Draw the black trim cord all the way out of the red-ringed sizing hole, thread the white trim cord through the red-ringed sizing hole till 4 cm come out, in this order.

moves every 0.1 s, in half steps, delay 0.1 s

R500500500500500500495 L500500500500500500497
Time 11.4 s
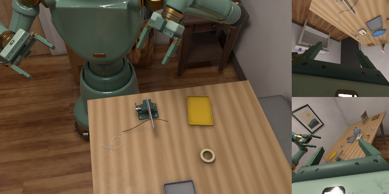C554 R416675407583506444446537424110e353735469 L504676416458574447568487428110e583675470

R500500491501502503500 L502504501506488510500
R499502475504504506494 L504514497520468523497
R499502460507506508500 L506520496528452533500
R496502452510508511493 L507524494531448537496
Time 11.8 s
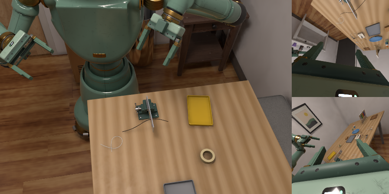C554 R416675403582510443444537426099e352733467 L505678415458574447579501439104e583674471

R498504453510508511500 L509526495531448537500
R501508456509508513495 L509526495533446538496
R507516461511508514500 L509530495534442540500
R513524468511510514496 L509530495536440541496
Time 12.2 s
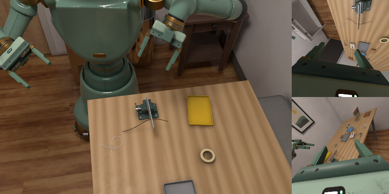C554 R416677393577521440437537432087e349727459 L507683414458575448591535478096e585673476

R523534480511510514500 L511532496538436542500
R532542489511510514495 L512532494539434545495
R536546495511508514500 L512534494540430546500
R538548500511508514495e518502486 L512534494541426548496
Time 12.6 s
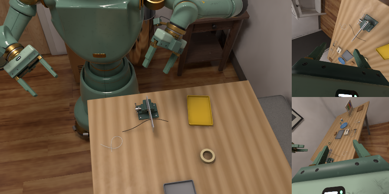C554 R421684389570534437429535440078e349723454 L509691412459576449573561532087e586672482

R539550503511510514500e518500484 L510534494543422549500
R540550504511510514496e504486482 L510534494544420552495
R539550503511508514500e489470477 L512534494546418553500
R539548503513508515495e474448466 L512534494547416555495
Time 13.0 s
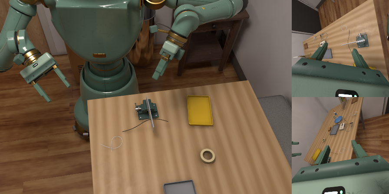C554 R430695389562546436421532447069e351722451 L511698411460577450516560579078e586671485

R540550504513508515500e462416453 L512534494547414555500
R539550503514508513496e461390446 L512536493547412555496
R536550504514508513500e478382443 L512536494548412554500
R535550505514508513495e501386443 L510536494548412554495
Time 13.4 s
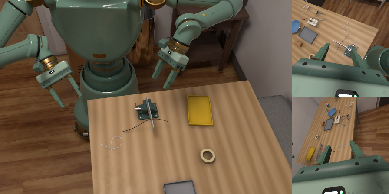C554 R438706389552557437415528455060e345707441 L514706409461578451445523580069e587670487

R536550504514508513500e524400445 L510534494546412553500
R536550504513508515496e544424450 L512534493546414553495
R536548504513510515500e556448456 L512534493542416551500
R538548505513510515495e564468462 L512534494541418548496
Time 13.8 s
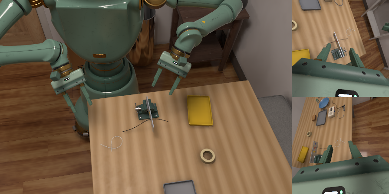C554 R446717389541568439409522464051e349687430 L516713408462579452408474530059e587671487

R539548505513508515500e566484467 L510534494540422546500
R538548505513508515496e569480471 L510534494539424545496
R538548505513508515500e570470473 L510534494536428541500
R538546505511508514495e573466477 L512532494534430540496
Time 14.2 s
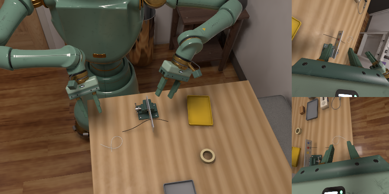C554 R454727390529577443405515472042e363681423 L518721406463580453423445468051e587672486

R537546506511508514500e576470480 L512532494531434537500
R535546505511508514496e575478487 L510532494530438534496
R534544503512508512500e575484491 L507530494528440533500
R533540505510508511497e571486496 L509528495527442533497
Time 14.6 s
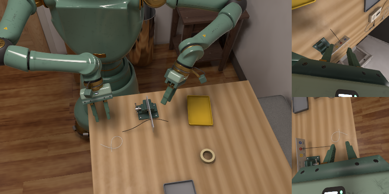C554 R462737390518584448403507478033e379676419 L520728404464581454464442427043e586674485

R531536506510508511500e567496499 L509526495525442532500
R529534505508506511500e556508502 L509524495525444532500
R521526503507504508500 L504518497520458523500
hold
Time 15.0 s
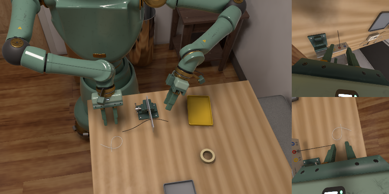C554 R468745391508588453401501484030e393675418 L522734403464581454509454412040e586676485

hold
hold
hold
hold
L487520490500498500494
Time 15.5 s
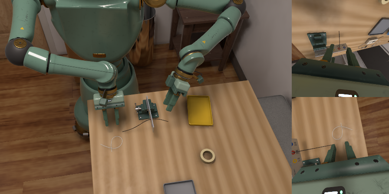C554 R469746391507588454401500484030e395676419 L522734403465582454514456411040e586677484

L475542477500498500488
L467552471
L469550472500500500497
L474540479
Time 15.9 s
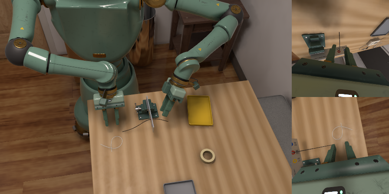C554 R469746391507588454401500484030e395676419 L518741399465582454515457411028e584685479

L483528485498498499500
L490514493
hold
hold
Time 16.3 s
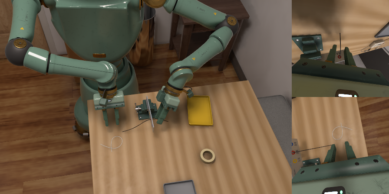C554 R469746391507588454401500484030e395676419 L514748396466582454516456411025e581692474

L500498500500500500475
hold
hold
hold
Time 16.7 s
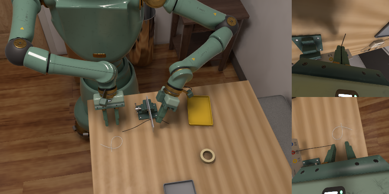C554 R469746391507588454401500484030e395676419 L514748396466582453516456412000e581692474

hold
hold
hold
hold
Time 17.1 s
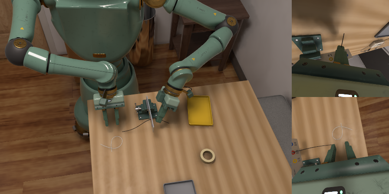C554 R469746391507588454401500484030e395676419 L514748396466582453516456412000e581692474

hold
hold
hold
hold
L520494505
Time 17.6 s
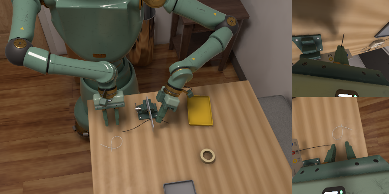C554 R469746391507588454401500484030e395676419 L514748396466582453516456412000e581692474

L542490509
L558490512
L567494512
L580496513
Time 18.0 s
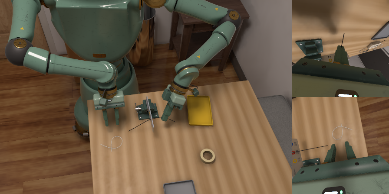C554 R469746391507588454401500484030e395676419 L521747397466582453516456412000e584687479

L588496515
L585498516
L579500515
L571500514
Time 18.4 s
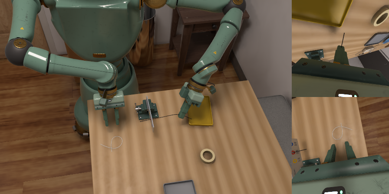C554 R469746391507588454401500484030e395676419 L539746400465581453516456412000e587675487

L563498512
L539498507
hold
hold
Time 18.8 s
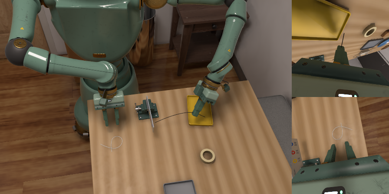C554 R469746391507588454401500484030e395676419 L551746402465581453516456412000e587669491

hold
hold
hold
L499500502
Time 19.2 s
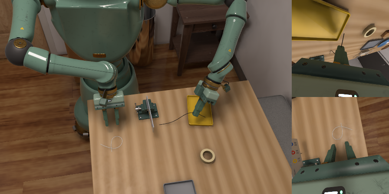C554 R469746391507588454401500484030e395676419 L551746402465581454516456411000e587669491

hold
hold
L499498502
hold
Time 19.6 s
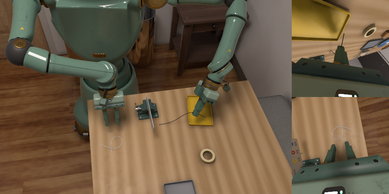C554 R469746391507588454401500484030e395676419 L551746402465581454516456411000e587669491

hold
hold
R497512479508504502496 L521504512502498501500
R497526454519508502490 L542510524504496502500
R497538437525510503500 L555518533505494504500
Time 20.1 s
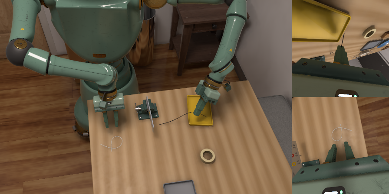C554 R468748388506590457401500486020e395676419 L554747404465582454516457411000e587668491

R497542432528512502500 L555524533505494504500
R495542449525512503500 L542530524505494503500
R498536472522508501500 L522534515505494503500
R500530491513504502500 L507534508505496503500
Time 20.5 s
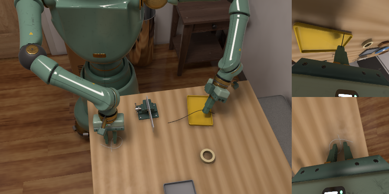C554 R468756376501597475400500494020e403684421 L563752410465582455521461411000e587665493

R500524500504502500500 L501526503
R499514502 L499514502502498501500
R499514502
hold
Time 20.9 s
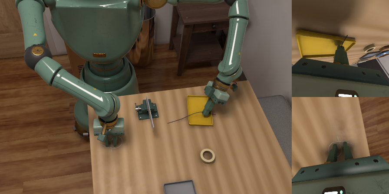C554 R468759375501598479400500496020e406686422 L564757410465583456524463410000e587668492

hold
hold
hold
L500500496
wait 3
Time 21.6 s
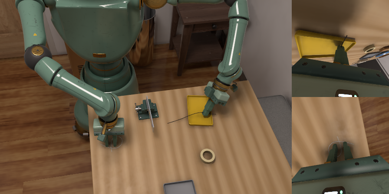C554 R468759375501598479400500496020e406686422 L564757410465583456524463410000e587668492

R499508502 L501498498500500500516
R499504502500500500480
R499502502
hold
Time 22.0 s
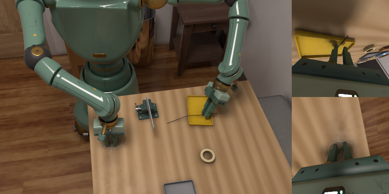C554 R468759376500598479400500496003e406686422 L564757410465583456524463410016e587668492

L499500502
R500500500 L499498502498500499500
R500494500498490499500 L500482500496502500500
R503484499495480497500 L500464500491502500505
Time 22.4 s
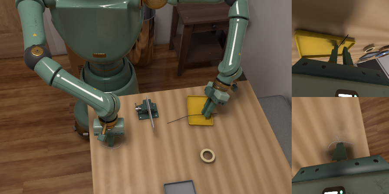C554 R468759376501598479400500495000e406686422 L564756410465583456523462410016e587668492

R503474499493472497500 L498452499489504499500
R502470501493468497500 L496450498487504498503
R503470499491464496500 L493452497487504500500
R504472500491464496500 L485460495486504502500
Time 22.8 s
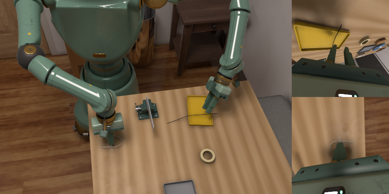C554 R468754375507597475403501474000e401683420 L564747409464579450521455413024e587662495

R505474503493464497500 L471468491484506501500
R508476506493464497500 L460478486482506500500
R511480510490464498500 L447488481482504500500
R515482511490464498500 L438496482484504501500
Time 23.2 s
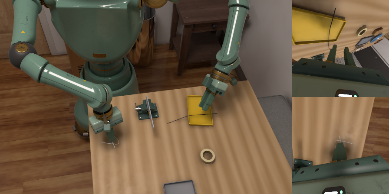C554 R470749376517595472414500450000e396680419 L557741407462572443518445418024e586660498

R517484515491462496500 L433500482485506499500
R518486517493464497500 L438502482485506499500e502518477
R517488515493470497500 L447502486487504500500e503518479
R516492514495478497500e496500500 L459498487488502501500e501514483
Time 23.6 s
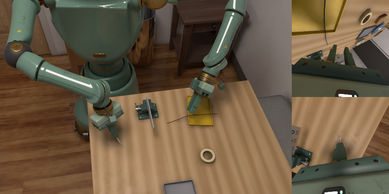C554 R473745379526592472430498429000e392679419 L544741403460566437515436424024e587663494

R514494513496482498500 L464500492490504502500
R514492513496482498500 L463500494491504500500
R517494519495476497500e498500499 L453502491491504500500
R521494521495470497500e500498504 L443504484487502498500
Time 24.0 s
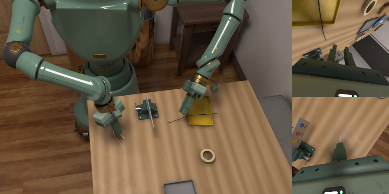C554 R476745382531591473441496419000e392679418 L537742401457561434513432428024e587666491

R520486518493474497500 L450496485487502498500
R514500518496484498500 L460504492491500500500
R510498507496488498500 L472502489493502501500
R510498507498490499500 L481502493496502500500
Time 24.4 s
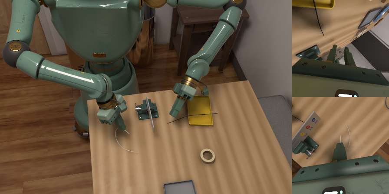C554 R480743385536590475454493411000e392679419 L528742398457557430513427433024e587675489

R508496511498490499500e501500503 L484500497494500499500e497526501
R508496511498490499500 L484500497494500499500e499530506
R509496509496488498500 L483504499e498536510
R516494512495480497500 L476504495491500500500
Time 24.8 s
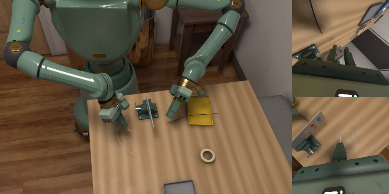C554 R482743387539589476461492408000e392679419 L524743397456555429511425435024e586678487

R522494519493470497500 L466506493487502500500
R526494521491464496500 L462506491487504500500
R525496518490464498500 L468508494491504500500e485560508
R523498513492464498500 L474506494493502501500e485552508
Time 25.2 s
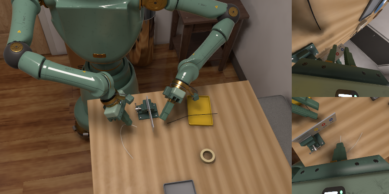C554 R487742390545587481482487402000e392679419 L517744395454549426510420441024e585690489

R520500509493466497500 L481506498496500500500e488538507
R521500508493468497500 L488502497496500500500
R521500508493472497500
R521502508495478497500 L499500502
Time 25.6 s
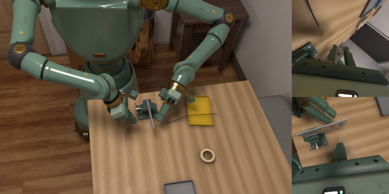C554 R491742392550586488506482402000e394681419 L514746394454546424510418444024e582698490

R515500505495482497500
R510500502496488498500
hold
hold
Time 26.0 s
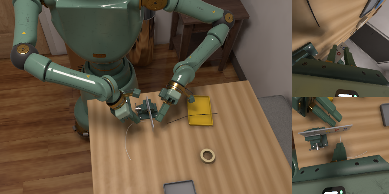C554 R494742393553585491517479404000e397682419 L514746395454546424510418444024e582698490

R499498502
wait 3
R499498502 L499498502
hold
hold
R505498503500488504500 L496500500500500500494
R509496504498478508500 L489500499
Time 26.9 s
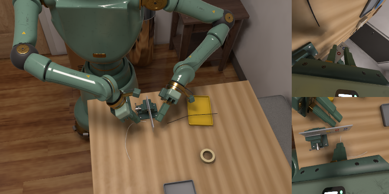C554 R494742393553585491517479404000e397682419 L514746395454546424510418444024e582698491

R511496505498478510500 L489500499
R506496505498484508500 L494498499e495514502
R503496504498488504500
R504498502499492502500
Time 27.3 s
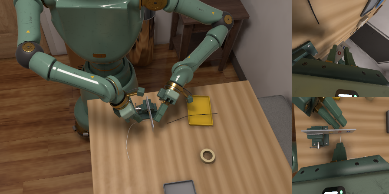C554 R496742394548588497531480407000e402680420 L512746394454546424510418444024e581701490

hold
hold
hold
hold
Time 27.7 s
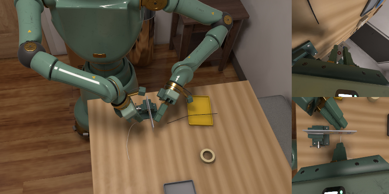C554 R496741394547588499535480408000e403680420 L512746394454546424510418444018e581701491

hold
R505498503
R511498505
R515498505
R516500503
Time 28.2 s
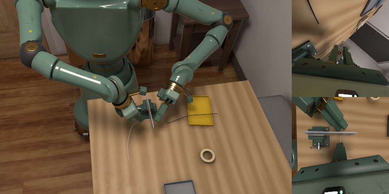C554 R498741395547588499535480408000e404680420 L512746394454546424510418444018e581701491

R516500503
R518498504
R518498504
R518500504
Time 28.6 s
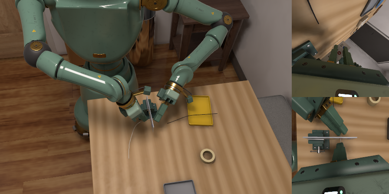C554 R502741395547588499535480408000e408681421 L512746394454546424510418444018e581701491

hold
R504498502
hold
hold
hold
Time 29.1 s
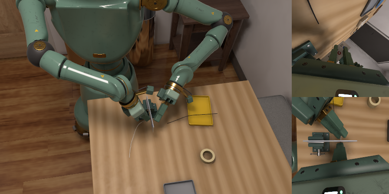C554 R503741396547588499535480408000e410681422 L512746394454546424510418444018e581701491

hold
hold
L497500501500500500482
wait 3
R499500502500500500520
